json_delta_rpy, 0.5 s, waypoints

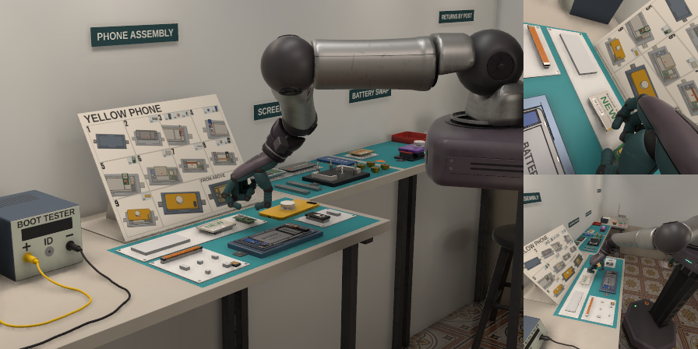R 556 -154 44, -1 0 -100, 99 14 -1, 17, tips 17 25 107, 17 69 108, 6 43 74, -10 41 66, -21 39 59. Camera 58 1382 525, 28 -93 -24, -96 -29 0

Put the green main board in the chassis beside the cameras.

{"arm": {"position": {"x": 36.2, "y": -64.0, "z": -23.7}, "rotation": {"roll": -0.3, "pitch": -0.4, "yaw": -34.2}, "thumb": {"thumb_x": 0.0, "thumb_y": -0.7, "thumb_z": -0.3}, "index": {"index_x": 0.0, "index_y": 0.1, "index_z": 0.0}, "middle": {"middle_x": 0.0, "middle_y": 0.0, "middle_z": 0.1}, "ring": {"ring_x": -0.1, "ring_y": -0.1, "ring_z": -0.2}, "little": {"little_x": 0.4, "little_y": 0.1, "little_z": 0.1}}}
